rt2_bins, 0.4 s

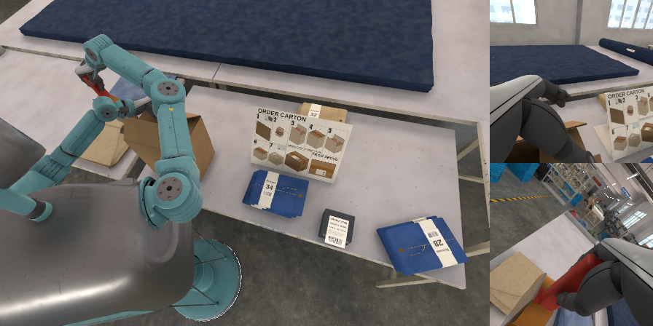R 604 75 1261, 13 16 -98, 49 85 20, 16, tips 14 32 124, 19 62 125, 4 64 125. L 469 -175 1172, -31 -64 -70, -86 50 -8, 96, tips 15 12 123, 21 -106 124, 4 -106 125. Base. Camera -200 -403 1850, 50 0 -87, -19 -98 -11

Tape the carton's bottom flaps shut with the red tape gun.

0 128 127 127 129 129 128 252 128 128 128 128 128 128 128 128 128 128 128 125 128 128 128 0 128 128 128 128 128 128 128 128 128 128 128 128
